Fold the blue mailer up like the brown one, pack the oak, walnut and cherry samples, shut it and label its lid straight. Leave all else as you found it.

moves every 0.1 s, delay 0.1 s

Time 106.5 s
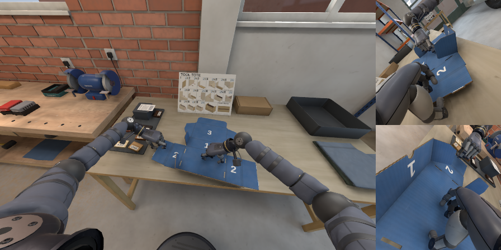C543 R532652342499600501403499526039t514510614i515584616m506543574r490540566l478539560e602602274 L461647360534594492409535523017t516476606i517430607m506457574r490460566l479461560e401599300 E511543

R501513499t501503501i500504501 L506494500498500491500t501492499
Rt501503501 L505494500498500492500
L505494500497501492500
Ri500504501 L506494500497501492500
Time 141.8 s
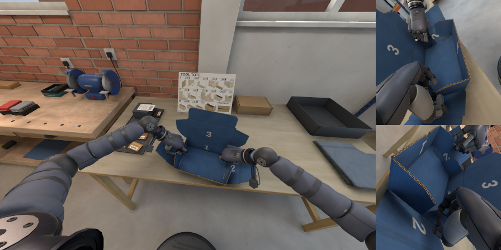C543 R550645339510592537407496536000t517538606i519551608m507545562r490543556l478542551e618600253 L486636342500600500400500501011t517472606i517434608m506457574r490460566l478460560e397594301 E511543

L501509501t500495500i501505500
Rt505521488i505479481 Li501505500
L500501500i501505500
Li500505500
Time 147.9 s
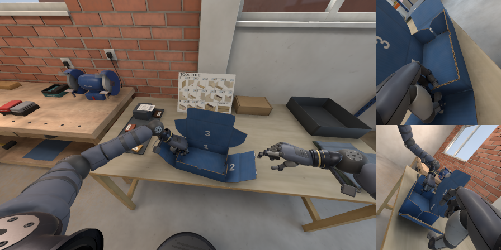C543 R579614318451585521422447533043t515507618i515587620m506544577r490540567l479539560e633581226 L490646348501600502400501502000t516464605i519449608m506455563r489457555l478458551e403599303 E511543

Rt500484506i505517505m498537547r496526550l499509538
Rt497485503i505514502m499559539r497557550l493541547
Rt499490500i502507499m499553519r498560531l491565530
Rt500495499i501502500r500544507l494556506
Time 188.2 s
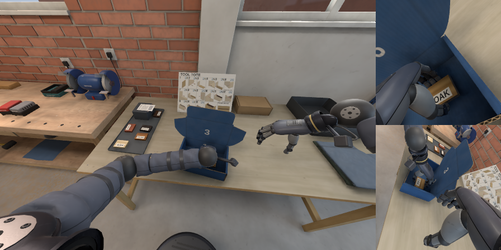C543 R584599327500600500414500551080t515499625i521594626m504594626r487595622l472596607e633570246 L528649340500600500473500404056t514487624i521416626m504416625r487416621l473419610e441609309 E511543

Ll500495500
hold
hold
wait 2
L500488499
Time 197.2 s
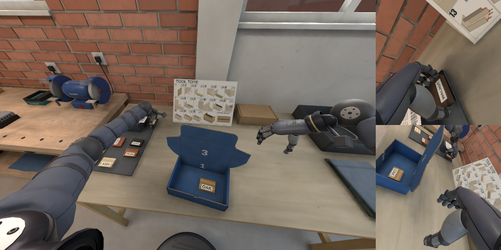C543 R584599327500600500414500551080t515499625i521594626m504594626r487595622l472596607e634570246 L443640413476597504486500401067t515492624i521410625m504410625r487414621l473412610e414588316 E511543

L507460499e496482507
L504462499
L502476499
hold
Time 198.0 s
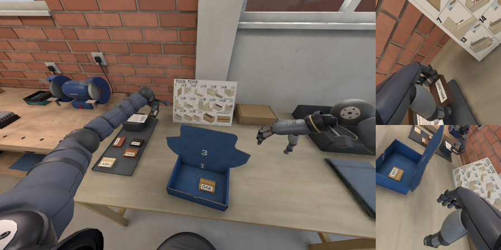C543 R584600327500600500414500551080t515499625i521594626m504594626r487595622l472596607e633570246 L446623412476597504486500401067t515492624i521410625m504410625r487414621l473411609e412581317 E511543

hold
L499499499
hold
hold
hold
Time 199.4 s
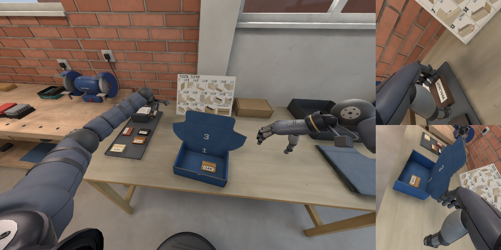C542 R584599328500600501414500551080t515499625i521594626m504594626r487595622l472596607e633570247 L446622413476597504486501401067t515492624i521410625m503410625r488414621l473411609e412582318 E511543

hold
hold
hold
hold
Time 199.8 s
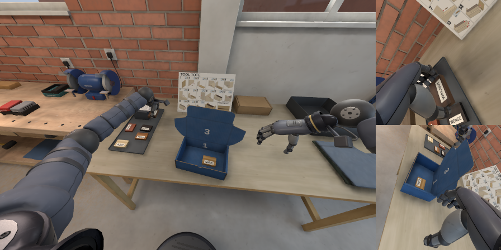C543 R584600327500600500414500551080t515499625i521594626m504594626r487595622l472596607e633570246 L446623412476597504486500401067t516492624i520410625m503410625r488414621l473411609e412581317 E511543

hold
hold
hold
hold
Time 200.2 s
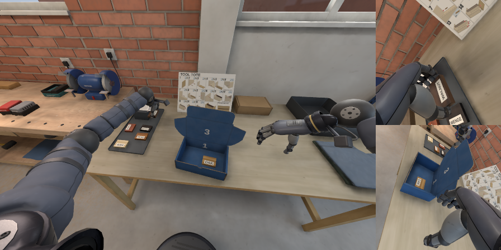C543 R584599327500600500414500551080t515499625i521594626m504594626r487595622l472596607e633570246 L446623412476597504486500401067t516492624i520410625m503410625r488414621l473411609e412582318 E511543

L506500480500501500500
L513499459500502500500
L515499449500502500500
L515499450500502500500
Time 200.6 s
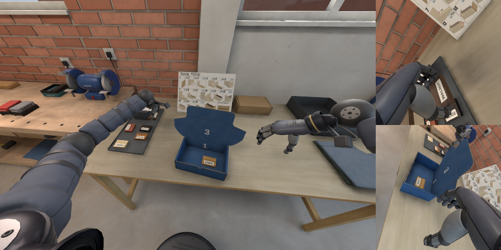C543 R584600327500600500414500551080t515499625i521594626m504594626r487595622l472596607e633570246 L449623401476597504484500401067t516492624i520410625m503410625r488414621l473411609e404584312 E511543

L516500451499502500500
L517500452499503500500
L517500452e486501488
L519500452499502500500
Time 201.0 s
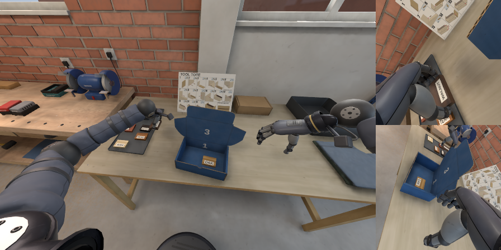C543 R584600327500600500414500551080t515499625i521594626m504594626r487595622l472596607e633570246 L456623380476597506480501402067t516492624i520410625m503410625r488414621l473411609e397586305 E511543

L525500455499503500500
L531500459499503500500
L538500466499503500500
L543500472
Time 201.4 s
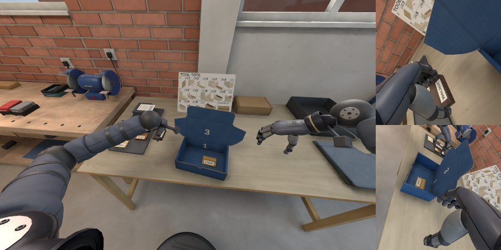C543 R584600327500600500414500551080t515499625i521594626m504594626r487595622l472596607e633570246 L467623362476597506477501403067t516492624i520410625m503410625r488414621l473411609e400590306 E511543

L546500477499502500500e534511517
L548499481500502500500e538509518
L548499483500502500500
L548500484
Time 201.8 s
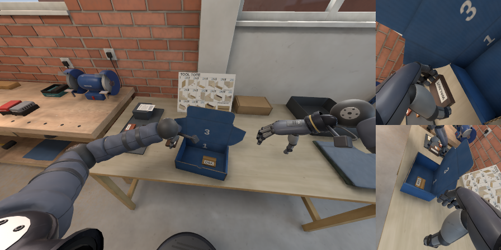C543 R584600327500600500414500551080t515499625i521594626m504594626r487595622l472596607e633570246 L487623352477597507474500404067t516492624i520410625m503410625r488414621l473411609e416594313 E511543

L549500485
L548502486
L542511488t500483499i501510500m501506500r499500500
L533518490e529507500
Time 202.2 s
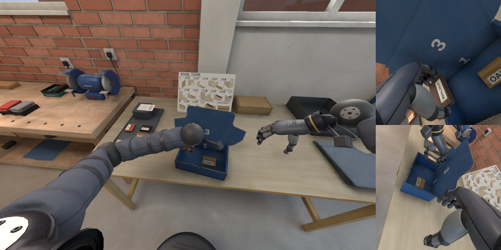C543 R584600327500600500414500551080t515499625i521594626m504594626r487595622l472596607e633570246 L507624346477597506473500404067t516492624i520410625m503410625r488414621l473411609e435598316 E511543

L519514494
L506505498
Lt500484499r500502500
hold
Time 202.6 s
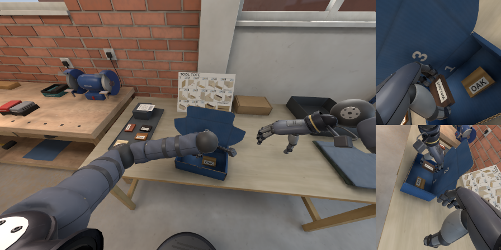C543 R584600327500600500414500551080t515499625i521594626m504594626r487595622l472596607e633570246 L514628344476597506473500404067t515492624i522410625m504410625r487414621l473411609e440599316 E511543

hold
hold
L500510502
L501520504
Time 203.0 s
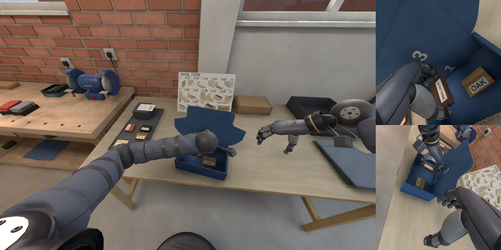C543 R584600327500600500414500551080t515499625i521594626m504594626r487595622l472596607e633570246 L514630344477597506473500404067t515492624i522410625m504410625r487415621l473411609e439600315 E511543

L501527504
L500528502
L500530500
L500528500
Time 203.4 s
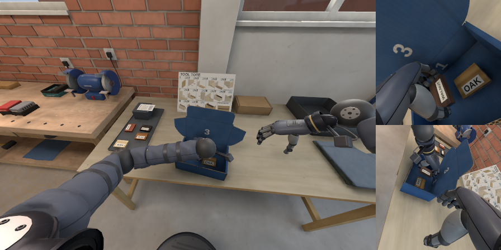C543 R584600327500600500414500551080t515499625i521594626m504594626r487595622l472596607e633570246 L514642345477597506473500404067t515492624i522410625m504410625r487415621l473411609e439604312 E511543

L500520499
L499511499
L500506500
L500504500t501488500i499507501m500505500
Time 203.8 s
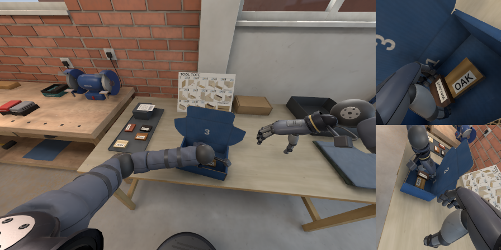C543 R584600327500600500414500551080t515499625i521594626m504594626r487595622l472596607e633570246 L514648345477597506473500404067t515492624i522410625m504410625r487415621l473411609e438607310 E511543

L500502500t500496500i500502500m500502500r501500500
Lt500501500i500499500m500499500r500499500
Lt500502500i500498500m500498500r500497500l500498499
Lt500503500i500497500m500496500r500496500l500496499
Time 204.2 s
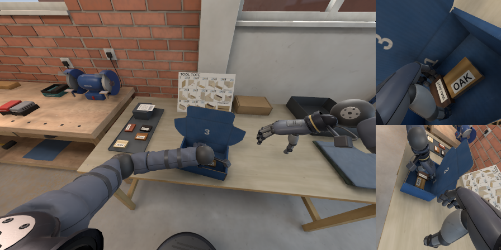C543 R584600327500600500414500551080t515499625i521594626m504594626r487595622l472596607e633570246 L515649345477597507473500404070t515494624i521409625m504409625r487415621l473411609e438607310 E511543

Lt500504500i500496500m500495500r500495500l500495498
Lt500508500i500495500m500494500r500490500l499493497
Li500497500m500498500l499493497
hold
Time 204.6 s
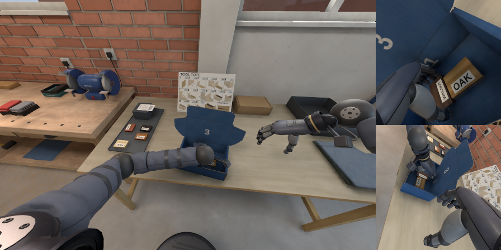C543 R584600327500600500414500551080t515499625i521594626m504594626r487595622l472596607e633570246 L514649345477597506473500404083t515501624i521403625m504403625r487405622l473408608e438607310 E511543

hold
Ll499495498
hold
hold
L500488500e499493506
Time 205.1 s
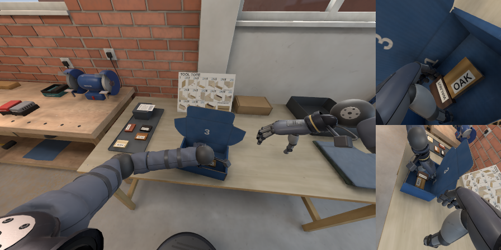C543 R584600327500600500414500551080t515499625i521594626m504594626r487595622l472596607e633570246 L514649345477597506473500404084t515503624i521404625m504404625r487403621l472404606e438607310 E511543

L500474500
L500459500
L497453501m500499500
L480462505
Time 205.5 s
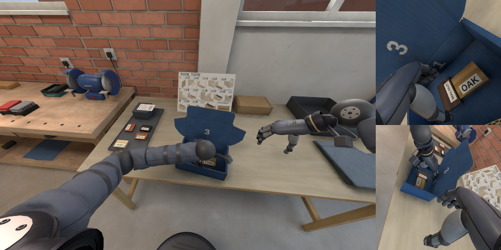C543 R584599327500600500414500551080t515499625i521594626m504594626r487595622l472596607e633570246 L514636345477597507473500404084t515503624i521404625m504404625r487403621l472403606e439601314 E511543

L461477511e464486503
L450485514
L449487515
L450490515500500499500
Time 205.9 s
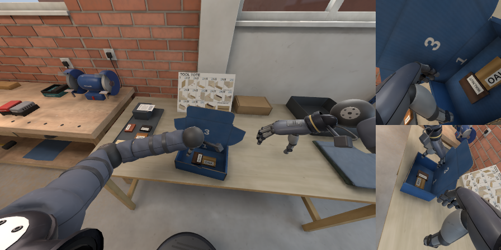C543 R584600327500600500414500551080t515499625i521594626m504594626r487595622l472596607e633570246 L498626350477597507473500404084t515503624i521404625m504403625r487403621l472403606e422596314 E511543

L452492517500499499500
L451495518499498498500
L451498520499498497500e457484483
L451499522499497497500
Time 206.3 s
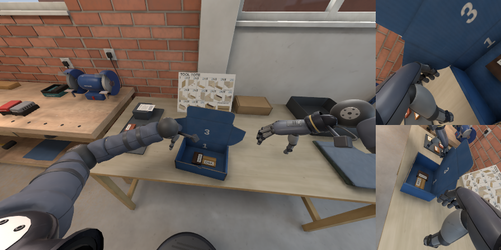C543 R584600327500600500414500551080t515499625i521594626m504594626r487595622l472596607e633570246 L477623358479598505475500403084t515503624i521404625m504403625r487403621l472403606e402591307 E511543

L452500523500497497500
L453501525500497497500
L454502526499497497500
L455502528499497496500
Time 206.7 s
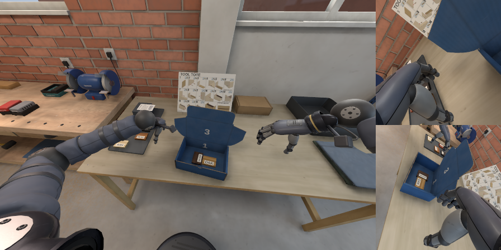C543 R584599327500600500414500551080t515499625i521594626m504594626r487595622l472596607e633570246 L457623368484599504479500402084t515503624i521404625m504403625r487403621l472403606e389585300 E511543

L455503529500497496500
L455503529500497496500
L456503529500496496500
L456503530500496497500e495492498
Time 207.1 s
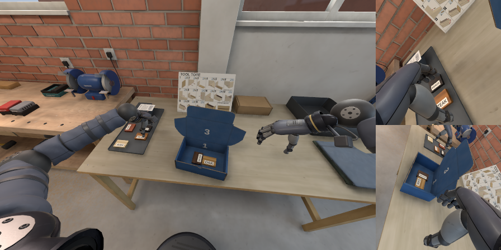C543 R584599327500600500414500551080t515499625i521594626m504594626r487595622l472596607e633570246 L438625380489599502483500401084t515503624i521404625m504403625r487403621l472403606e384581295 E511543

L457503530500497497500e498493501
L456503530500497496500
L456504529500497496500
L456504529500497497500
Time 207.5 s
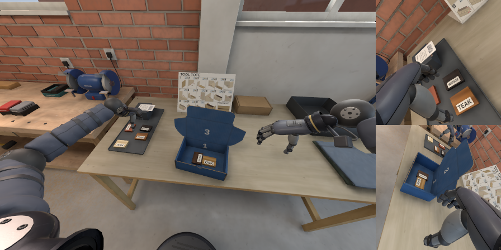C543 R584600327500600500414500551080t515499625i521594626m504594626r487595622l472596607e633570246 L419626393495600501488500401084t515503624i521404625m504403625r487403621l472403606e384580297 E511543

L458507528500497497500
L465517524500497497500
L474526518500498498500
L486520509
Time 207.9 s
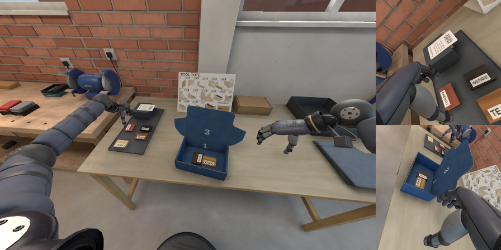C543 R584600327500600500414500551080t515499625i521594626m504594626r487595622l472596607e633570246 L403632404500600500492500400084t515503624i521404625m504403625r487403621l472403606e390582302 E511543

L495507503
hold
hold
L500500499500499500500
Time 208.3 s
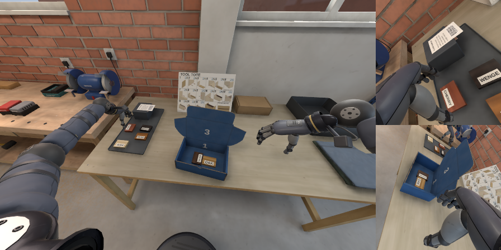C543 R584600327500600500414500551080t515499625i521594626m504594626r487595622l472596607e633570246 L401635406500600500492500400084t515503624i521404625m504403625r487403621l472403606e391582303 E511543

hold
L500509500
L501524501500501500500
L501531501
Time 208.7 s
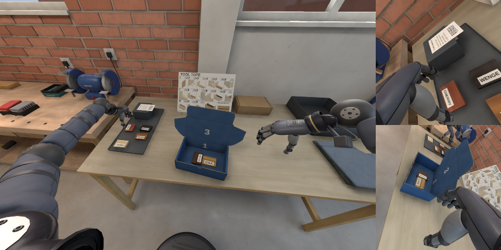C543 R584600327500600500414500551080t515499625i521594626m504594626r487595622l472596607e633570246 L401638406500600500493500400084t515503624i521404625m504403625r487403621l472403606e393584303 E511543

L501525501
L500516501
L501513500
L500510499
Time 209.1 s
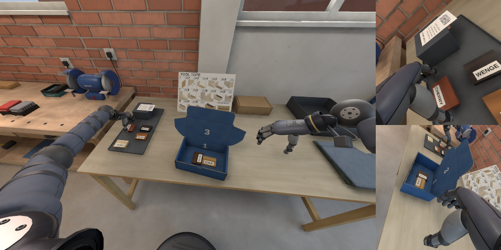C543 R584600327500600500414500551080t515499625i521594626m504594626r487595622l472596607e633570246 L401648406500600500492500400084t515503624i521404625m504403625r487403621l472403606e396587304 E511543

L500505499
hold
hold
Lt500492500i500508500m500509500r500509500l500507503
Lt500498500i499501500m500501500r500506500l500504502
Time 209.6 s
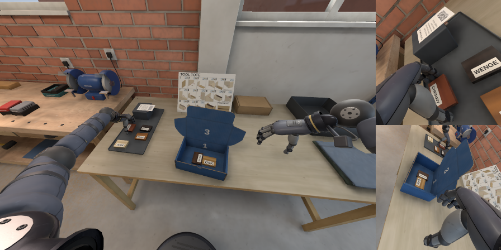C543 R584600327500600500414500551080t515499625i521594626m504594626r487595622l472596607e633570246 L401649406500600500492500400084t515503624i521404625m504403625r487403621l472403606e396588304 E511543

Lt500492501i499504501m500503500r500505500l500504502
Lt500486500i499507500m500504500r500503500l500503501
Lt500481500i500511500m500506500r500503500
hold
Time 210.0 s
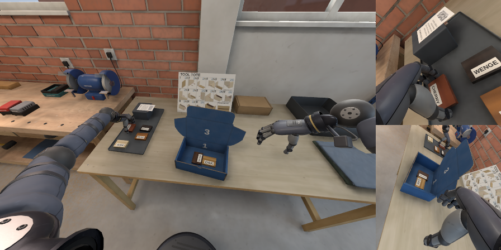C543 R584600327500600500414500551080t515499625i521594626m504594626r487595622l472596607e633570246 L401649406500600500492500400069t515494625i520410626m504408625r487410621l472409609e396588304 E511543

Lt500484499i500510500m500505500r500503500l500503500
Ll500503500
Li500510500
Lr501504500
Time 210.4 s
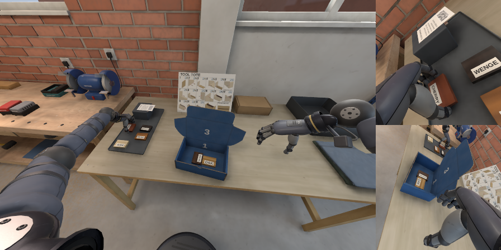C543 R584600327500600500414500551080t515499625i521594626m504594626r487595622l472596607e633570246 L401649406500600500492500400067t515493625i521411625m504410625r487410621l472413609e396588304 E511543

hold
L500497500
L500491500
L501476500
L503459498e485483496
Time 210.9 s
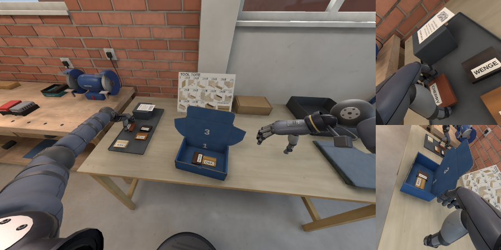C543 R584600327500600500414500551080t515499625i521594626m504594626r487595622l472596607e633570246 L401647406500600500492500400067t516493625i521411625m504410625r488411621l472413609e394586303 E511543

L511455491
L526465481500502500500
L537479474
L542488471499502500500
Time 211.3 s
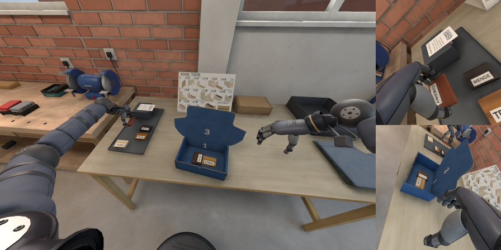C543 R584599327500600500414500551080t515499625i521594626m504594626r487595622l472596607e633570246 L409631401500600500490500400067t516493625i521411625m504410625r488411621l472413609e386581298 E511543

L544492470499503500500
L545494470500503500500
L544494470500503499500
L544494469499503499500
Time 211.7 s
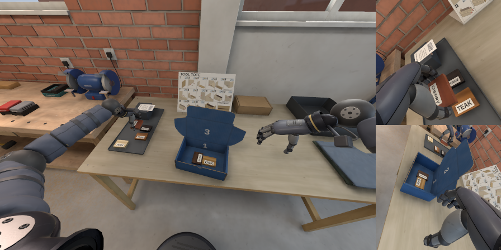C543 R584599327500600500414500551080t515499625i521594626m504594626r487595622l472596607e633570246 L427627388499600500487500401067t516493625i521411625m504410625r488411621l472413609e383581294 E511543

L544494469499503500500e501502500
L545494470500503500500e503502503
L545494471500503500500e506504506
L545495471499503500500
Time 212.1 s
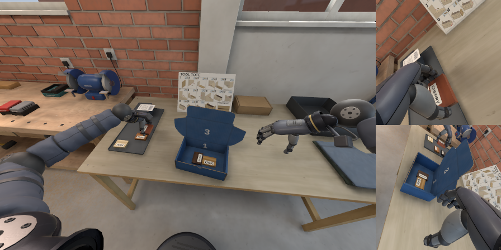C543 R584599327500600500414500551080t515499625i521594626m504594626r487595622l472596607e633570246 L446625375500600501483500401067t516493625i521411625m504410625r488411621l472413609e384582295 E511543

L545496472499503500500
L546497473500503500500
L548497475500503500500
L549498477499504499500
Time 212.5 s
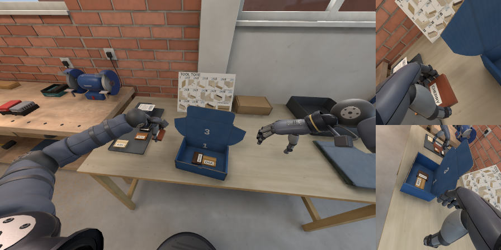C543 R584599327500600500414500551080t515499625i521594626m504594626r487595622l472596607e633570246 L466623363500600500479500402067t516493625i521411625m504410625r488411621l472413609e392588300 E511543

L550499479499504499500
L550500480500503500500
L550500481500503500500e539511519
L551500483e542509519
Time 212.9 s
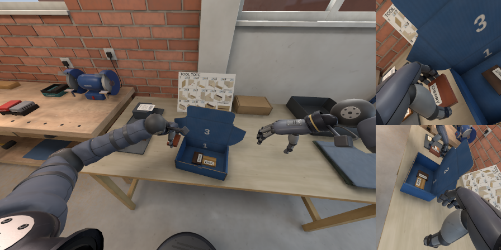C543 R584599327500600500414500551080t515499625i521594626m504594626r487595622l472596607e633570246 L487623354500600500474500403067t516493625i521411625m504410625r488411621l472413609e407594308 E511543

L551500484500501500500
L552501484
L548506487
L542515488
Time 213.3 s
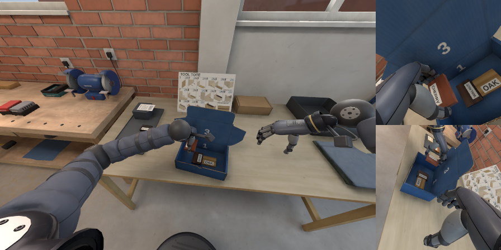C543 R584600327500600500414500551080t515499625i521594626m504594626r487595622l472596607e633570246 L509623347500600500473500404067t516493625i521411625m504410625r488411621l472413609e427599314 E511543

L528517491
L513509496
hold
L499500500
